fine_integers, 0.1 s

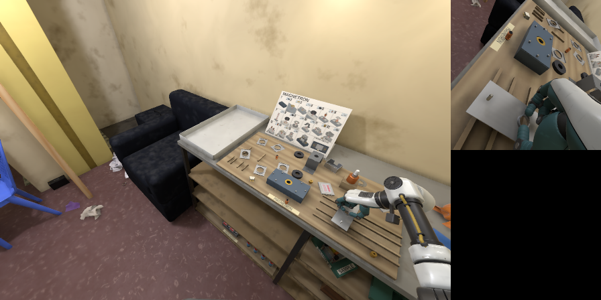R 469 -482 51, -1 0 -100, 72 70 0, 7, tips 18 31 107, 18 61 108, 6 43 66, -9 41 58, -21 40 53. Base. Head 2 39. Camera 77 -4 696, 77 3 -64, 3 -100 0
46948,-48166,5083,-12172,-28899,37,651,1766,3076,10704,1788,6111,10815,645,4343,6584,-946,4060,5817,-2113,4044,5310,0,0,0,318,6888

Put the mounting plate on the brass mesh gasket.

48921,-45673,5692,-14804,-27731,-31,0,1772,3674,10398,1895,5518,10538,645,4391,6413,-957,4063,5777,-2123,4102,5172,7,10,5,318,6888
